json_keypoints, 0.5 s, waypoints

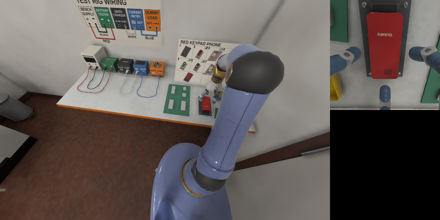R 497 -101 72, 1 0 -100, 59 81 1, 74, tips 0 -45 147, 39 23 147, -39 23 147. Base. Camera 12 155 618, 57 3 -82, 5 -100 0
{"arm": {"points": [495.9, -101.1, 191.7, 469.0, -138.8, 71.4, 524.4, -62.7, 72.0], "thumb": [0.0, -45.2, 146.5], "index": [39.1, 22.6, 146.8], "middle": [-38.7, 22.5, 146.9]}, "base": [0.0, 0.0, 0.000]}

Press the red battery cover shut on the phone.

{"arm": {"points": [458.0, -91.6, 217.1, 434.3, -149.9, 94.3, 513.8, -39.8, 102.1], "thumb": [0.0, -67.8, 146.6], "index": [58.8, 34.0, 146.9], "middle": [-58.6, 33.8, 147.0]}}
